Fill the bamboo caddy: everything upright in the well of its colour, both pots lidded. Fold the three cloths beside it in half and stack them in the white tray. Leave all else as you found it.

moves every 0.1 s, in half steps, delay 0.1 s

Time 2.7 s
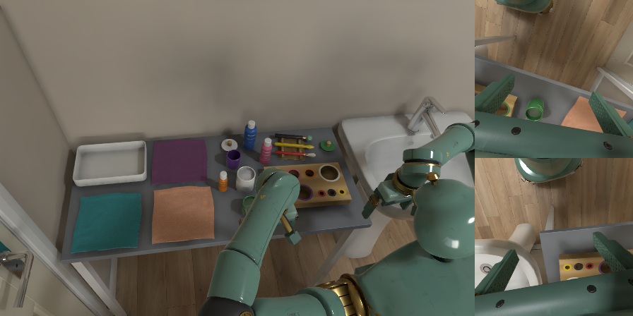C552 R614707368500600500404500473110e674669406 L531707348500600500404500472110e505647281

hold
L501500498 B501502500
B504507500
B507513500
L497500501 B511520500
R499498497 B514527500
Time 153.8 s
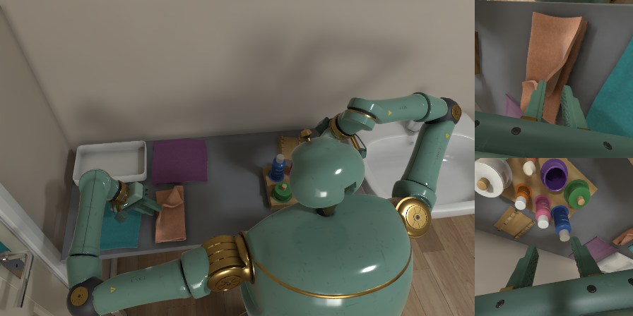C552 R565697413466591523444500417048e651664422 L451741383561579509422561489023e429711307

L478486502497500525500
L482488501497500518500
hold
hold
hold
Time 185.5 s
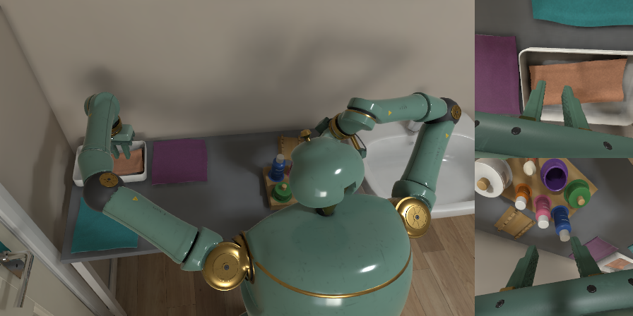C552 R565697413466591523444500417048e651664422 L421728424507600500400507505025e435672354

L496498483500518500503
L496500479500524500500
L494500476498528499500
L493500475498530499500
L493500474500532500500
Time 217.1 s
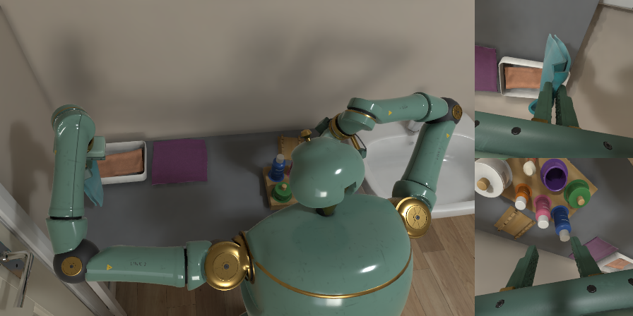C552 R565697413466591523444500417048e651664422 L410695389481596522403485483007e426686319

hold
hold
hold
hold
hold
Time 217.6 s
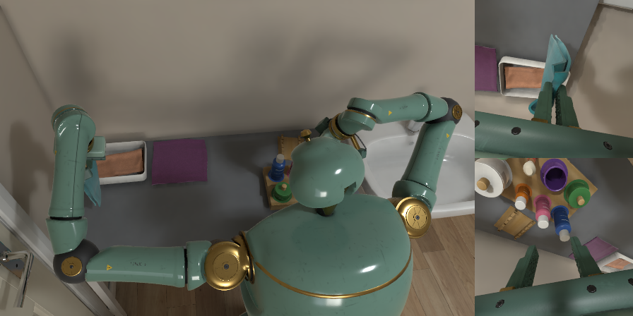C552 R565697413466591523444500417048e651664422 L410695389481596522403485483007e426686319

hold
hold
hold
hold
hold
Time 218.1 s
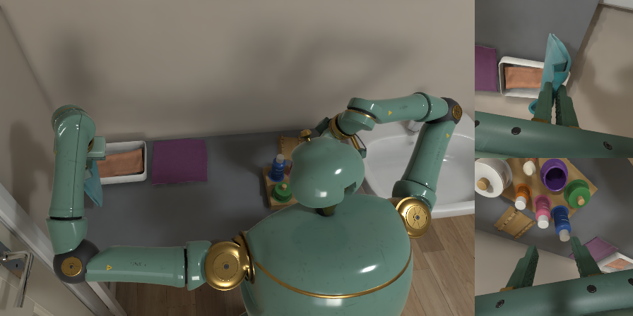C552 R565697413466591523444500417048e651664422 L410695389481596522403485483007e426686319

hold
hold
hold
hold
hold
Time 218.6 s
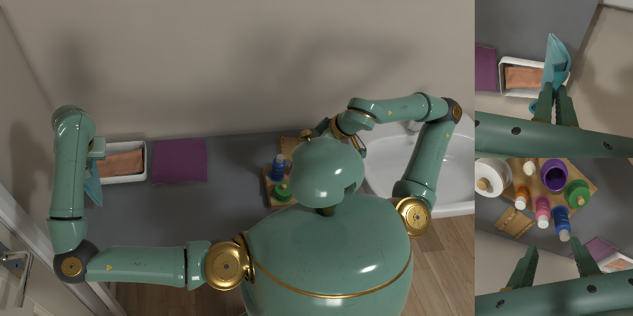C552 R565697413466591523444500417048e651664422 L410695389481596522403485483007e426686319

hold
hold
hold
hold
hold
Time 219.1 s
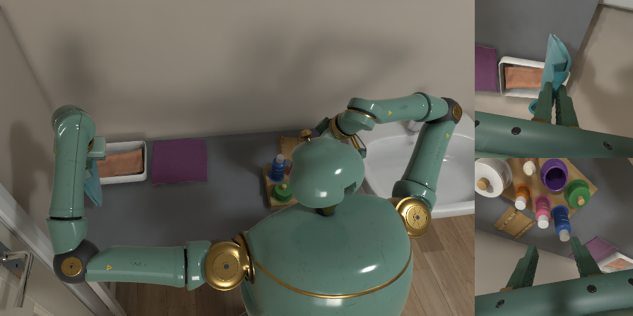C552 R565697413466591523444500417048e651664422 L410695389481596522403485483007e426686319

hold
hold
hold
hold
hold
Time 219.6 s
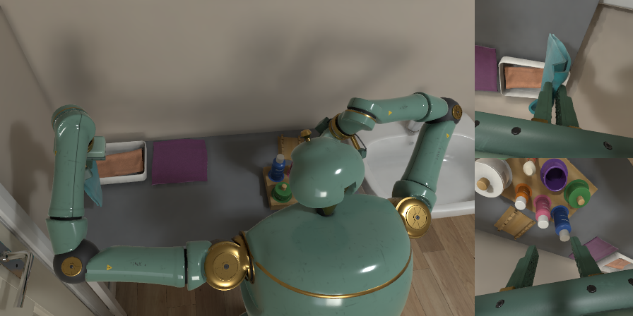C552 R565697413466591523444500417048e651664422 L410695389481596522403485483007e426686319

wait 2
L495498507499498502500
L487498516498496506500
L481496527496494509500
L476494533496492511500
L472494538497490514500e504478538
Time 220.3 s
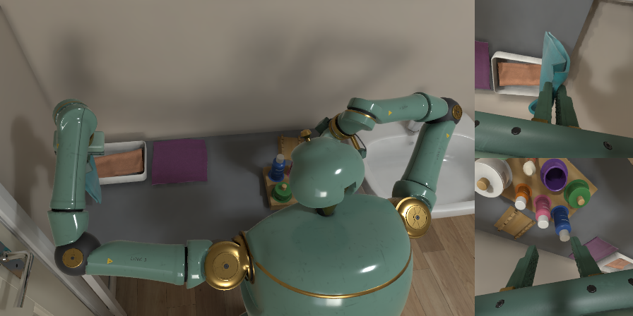C552 R565697413466591523444500417048e651664422 L407695394476595519404480480007e426684322

L470494542497490514500
L470492542497490514500
L470494542497490514500
L473496541497492514500
L477498540496494511500
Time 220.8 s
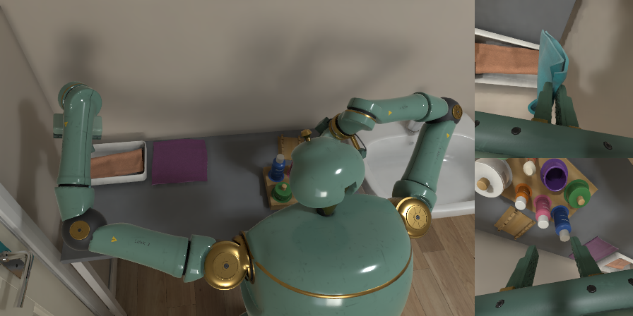C552 R565697413466591523444500417048e651664422 L399693405464592513409469472007e428679334

L479498541496494511500
L478500543498494510500
L479500541498494510500
L480500539496496509500
L483502532497496507500
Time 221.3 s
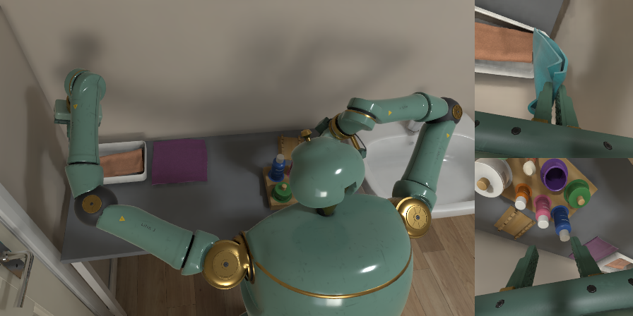C552 R565697413466591523444500417048e651664422 L393694416456590507414460468007e432676347

L487508523500496506500
L489514511
L492516503
L494520500
L493522497499500502500
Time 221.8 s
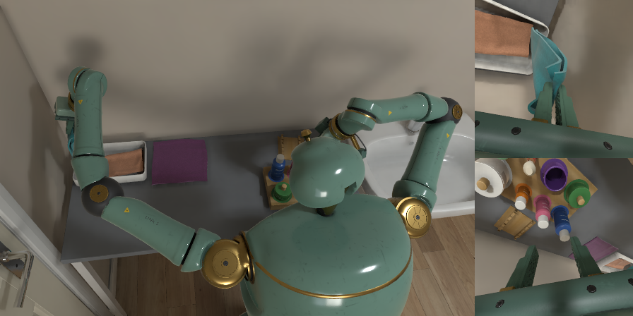C552 R565697413466591523444500417048e651664422 L390697421453588505416457467007e434676353

L491518496
L487512495
L485510494
L486508492
hold
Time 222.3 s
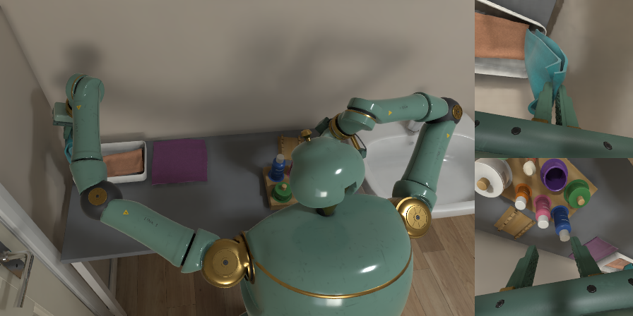C552 R565697413466591523444500417048e651664422 L387702420453588505416457467007e433678352

hold
L500498500
hold
hold
hold
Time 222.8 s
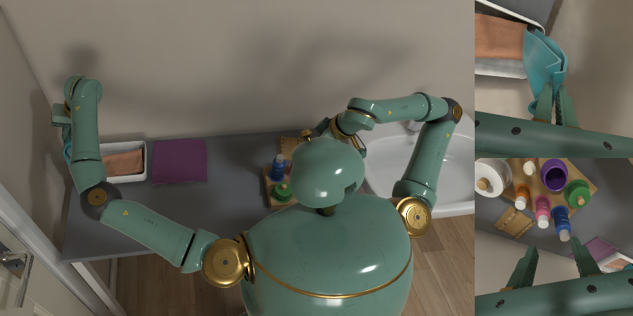C552 R565697413466591523444500417048e651664422 L386702420453588505416457467007e433679352

hold
hold
hold
hold
hold
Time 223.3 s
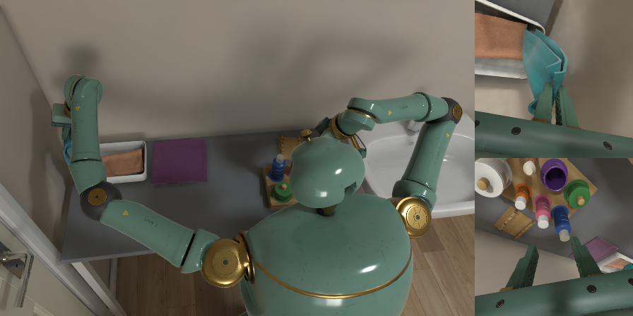C552 R565697413466591523444500417048e651664422 L386702420453588505416457467007e433679352

L493500497
L485502494
L481504493
L481506493
L489508496
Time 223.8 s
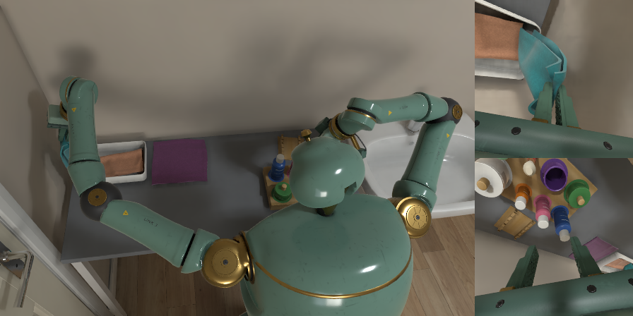C552 R565697413466591523444500417048e651664422 L383703419453588505416457467007e432679352

L496512499498500499500
L504514501
L510518502496500500500
L518520503496500500500
L525520508496500499500
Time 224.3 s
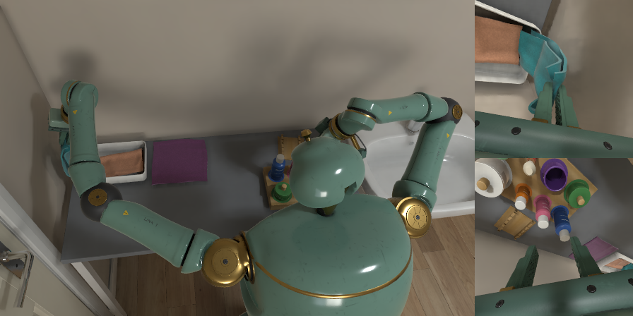C552 R565697413466591523444500417048e651664422 L383707419453588503416456468007e432680352

L529518509496500499500
L530520510496500499500e502492505
L529522507497500497500e503488499
L531524508496500494500
L533526509496500494500
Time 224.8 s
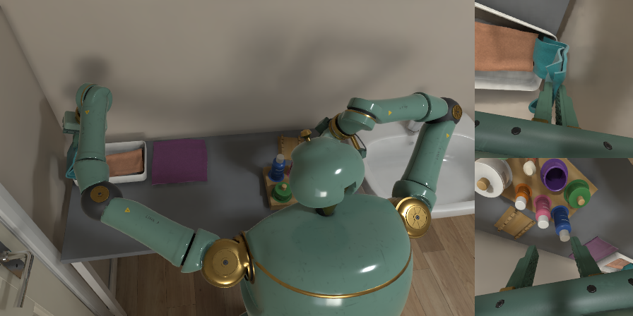C552 R565697413466591523444500417048e651664422 L391713422455589500415457470007e433680352

L534528511496502494500
L534528511498502495500
L533528509498500495500
L527522507497500497500
L519514506497500497500e505496504
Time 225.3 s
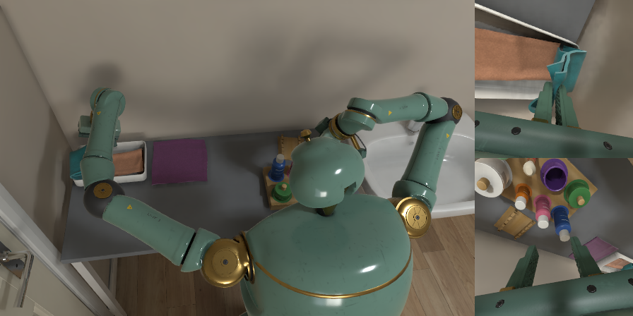C552 R565697413466591523444500417048e651664422 L399721424459591497413460471007e433681354

L510508502e504492501
hold
hold
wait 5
L496490499
L491480496502500501500
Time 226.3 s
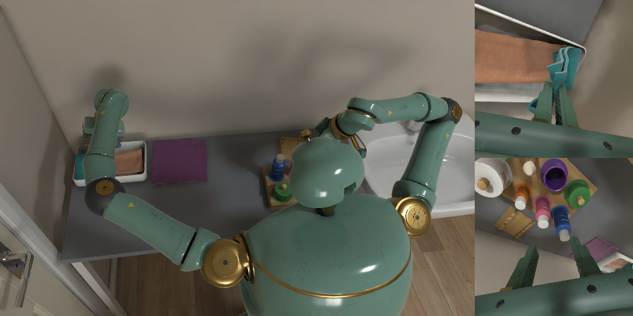C552 R565697413466591523444500417048e651664422 L401723425460591496413460472007e434680355

L485468494503500503500
L480462492503500503500
L476458490502500505500
L476458490502500505500
L476458490502500505500
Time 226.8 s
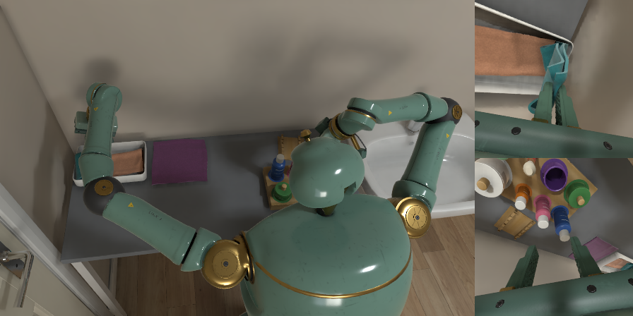C552 R565697413466591523444500417048e651664422 L397716424458591498413459471007e434677354

L476456490
L478460491503500503500
L480464492503498503500
L480470492
L483476493501500503500
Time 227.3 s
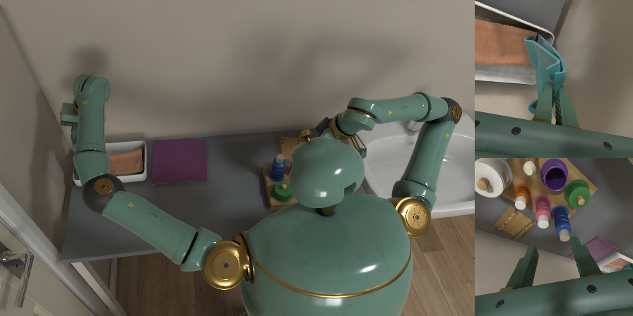C552 R565697413466591523444500417048e651664422 L390704421455589500415457470007e435673354

L483480493
L483482493e501504503
L483486493
L481494494
L481498494
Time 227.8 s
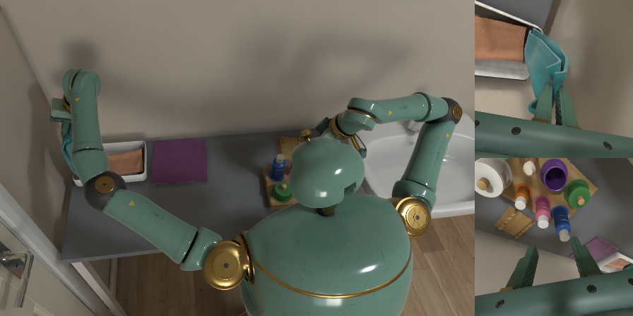C552 R565697413466591523444500417048e651664422 L386699420454589501415457470007e436673355

L483500493
hold
hold
hold
L500498500502500501500
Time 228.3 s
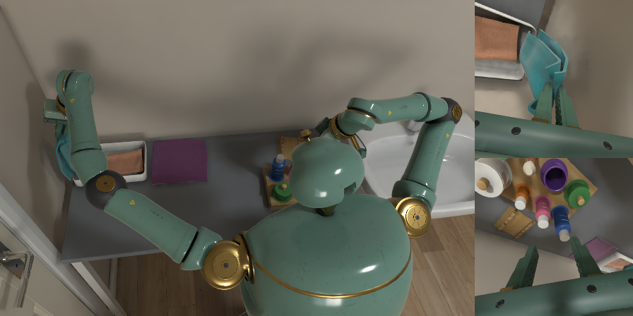C552 R565697413466591523444500417048e651664422 L382699419454589501415456470007e436673356

hold
hold
L501498498
hold
hold
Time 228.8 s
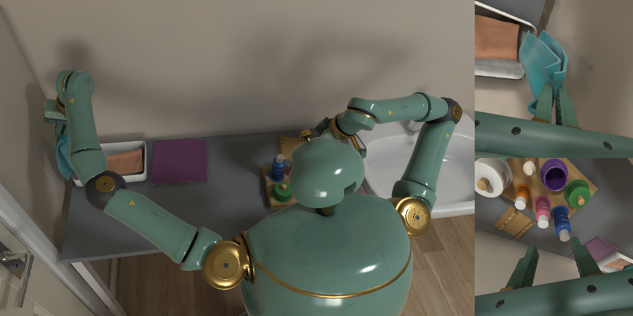C552 R565697413466591523444500417048e651664422 L382699419454589501415456469007e436673355

hold
hold
L504504500
L508512501
L508516501
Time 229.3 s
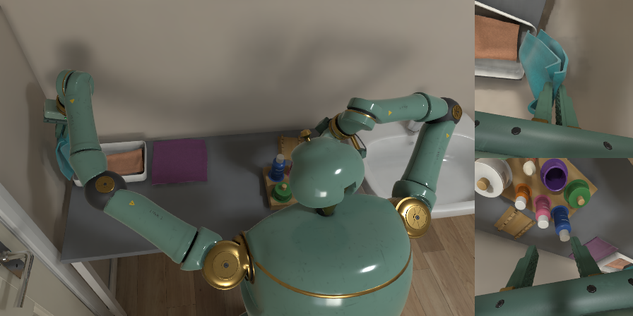C552 R565697413466591523444500417048e651664422 L382699419454589501415456469007e436673355

L510516502
L514514501
L516512502498500499500
L519510506
L523508507498500499500
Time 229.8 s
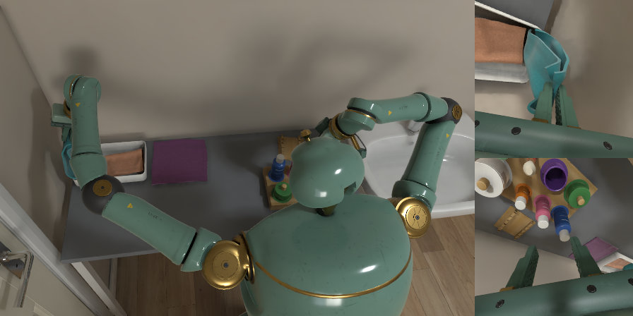C552 R565697413466591523444500417048e651664422 L386704420454589501415456469007e434675353

L525506508498500499500
L526508506498500499500
L526510506498500499500
L526512506498500499500
L527512509496500499500
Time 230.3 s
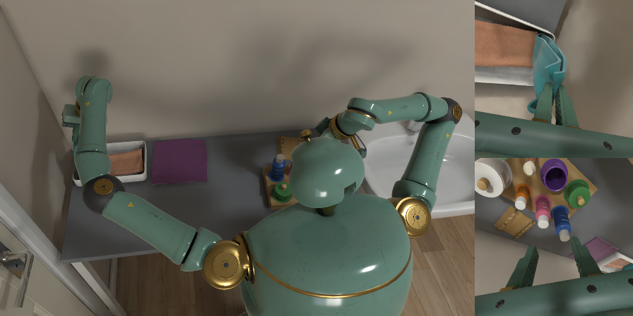C552 R565697413466591523444500417048e651664422 L392707422454589499415456470007e435675354

L527512507
L522510504498500499500
L516508502498500499500
L510504502
hold
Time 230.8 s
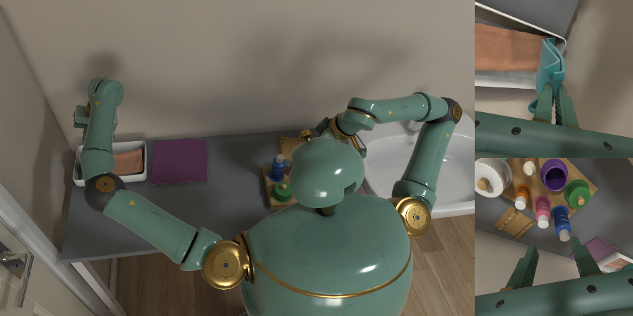C552 R565697413466591523444500417048e651664422 L398710424455589497415456471007e435674355

hold
hold
hold
L508506501501500498500e499510502
L516514504500500496500
L521524506498500495500
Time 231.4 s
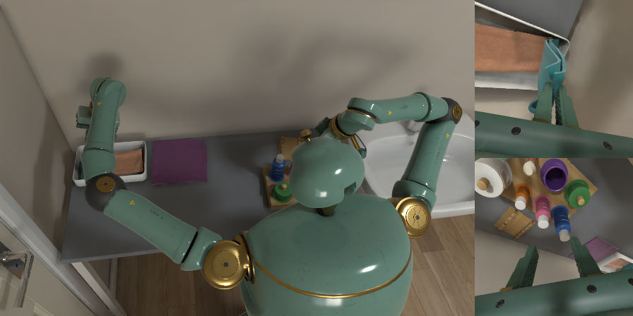C552 R565697413466591523444500417048e651664422 L400712424456590497414457471007e435675355

L525528508498500495500
L529532509499502493500
L530532510499502491500
L531532508499500491500
L529532507500500489500
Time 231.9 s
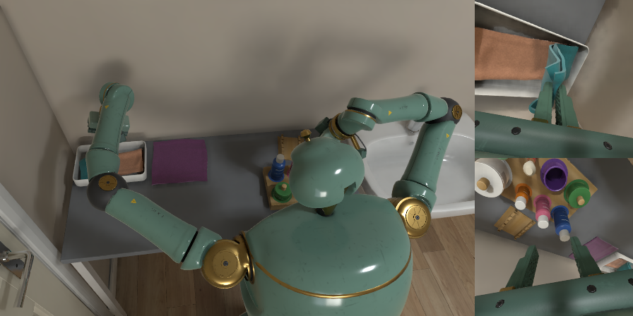C552 R565697413466591523444500417048e651664422 L406720427462592496412462473007e435677357

L529534507500500489500
L529534507499500487500
L531534508499502487500
L529532507501502487500
L526530506501500487500
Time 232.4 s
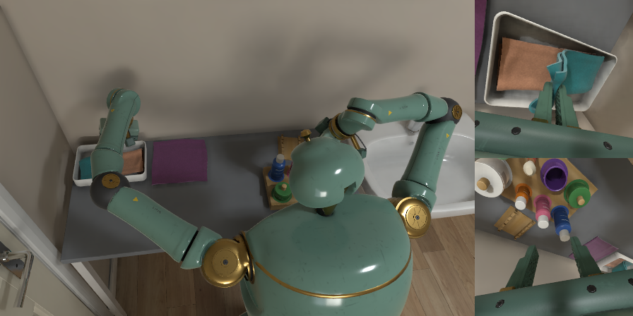C552 R565697413466591523444500417048e651664422 L414729429472596495408471474007e436680359

L519526506502500490500
L517524505502500490500
L518524503503500488500
L518522503501500486500
L518522503501500487500e502502501
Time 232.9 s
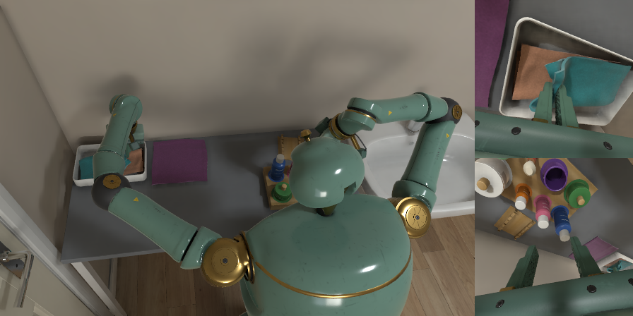C552 R565697413466591523444500417048e651664422 L420737431482598496405482473007e436682360

L516520504503500488500e501500503
L512516503504500491500e500498500
L506510500
L504502500
hold
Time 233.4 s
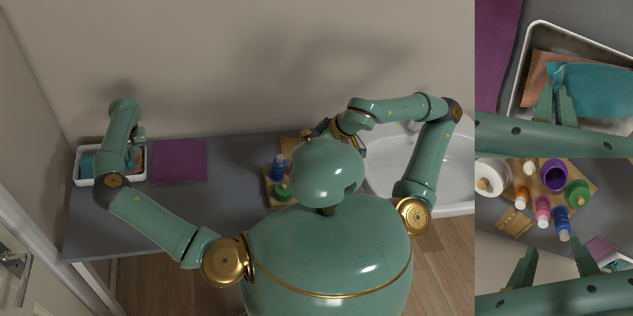C552 R565697413466591523444500417048e651664422 L423741432490599498404489473007e436683361

hold
hold
L504502500500500496500
L510506502501500492500
L513508501504500491500
L513508501504500491500
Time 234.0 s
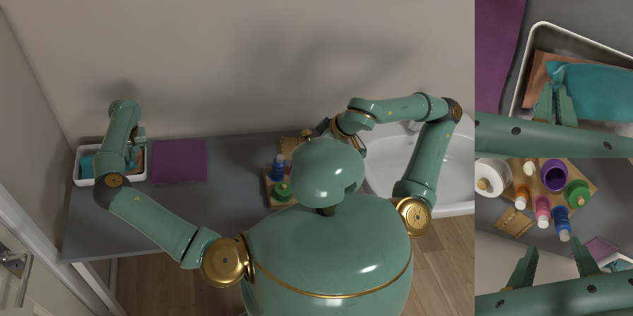C552 R565697413466591523444500417048e651664422 L424742432492600498404492473007e436683361

hold
hold
hold
hold
L497498497500500500506
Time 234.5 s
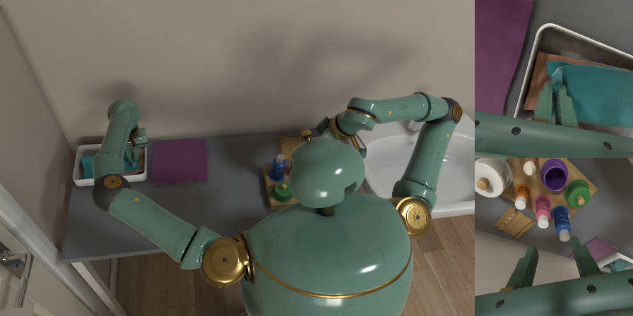C552 R565697413466591523444500417048e651664422 L425743432496600499404496473007e436684360

L494496498500500500512
L493494497
L494492498
L497486497
L499478497
